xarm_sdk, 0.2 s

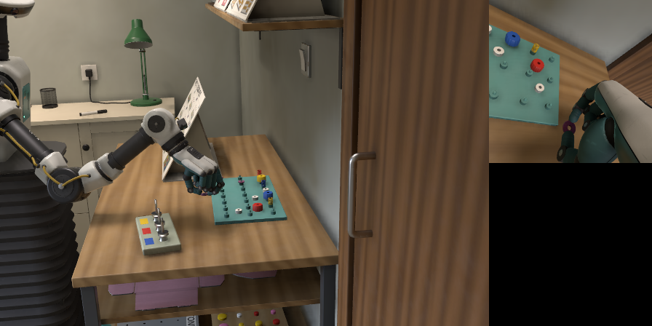R 613 -407 74, 1 0 -100, 91 -41 1, 6, tips 18 31 107, 18 60 108, 6 44 64, -9 41 58, -21 41 53. Base. Camera 561 -1761 594, 11 95 -30, 99 -13 -3
arm.set_servo_cartesian([613.5, -407.2, 74.5, 179.5, -0.1, 65.9])
arm.set_gripper_position(53)
arm.move_thumb(17.7, 31.2, 107.0)
arm.move_index(18.2, 60.2, 108.4)
arm.move_middle(6.4, 44.1, 64.2)
arm.move_ring(-9.5, 40.9, 58.1)
arm.move_little(-21.3, 40.9, 52.5)
base.move(0.0, 0.0, 0.0)

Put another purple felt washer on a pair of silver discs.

arm.set_servo_cartesian([562.9, -408.0, 82.6, 180.0, -0.3, 63.9])
arm.set_gripper_position(0)
arm.move_thumb(17.5, 33.3, 105.1)
arm.move_index(19.1, 55.2, 106.7)
arm.move_middle(6.4, 44.4, 64.1)
arm.move_ring(-9.5, 41.0, 57.9)
arm.move_little(-21.1, 41.1, 52.2)
